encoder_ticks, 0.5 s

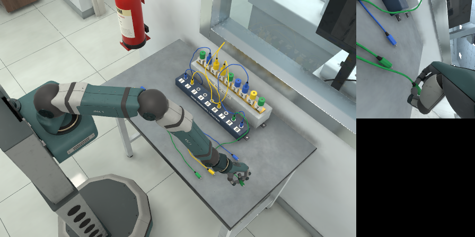R joints 51 77 75 -19 -41, 483 -541 846, -13 -46 -88, 94 -34 4, 2, tips 18 34 106, 18 59 107, 6 44 63. Torso joints 805. Base. Camera -70 -766 2125, 38 42 -82, 73 -68 -1
2630,2927,2898,1830,1583,2,18,34,106,18,59,107,6,44,63,805,0,0,2048

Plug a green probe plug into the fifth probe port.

2563,2796,3047,1751,1830,0,19,41,103,20,51,103,6,45,63,805,0,0,2048
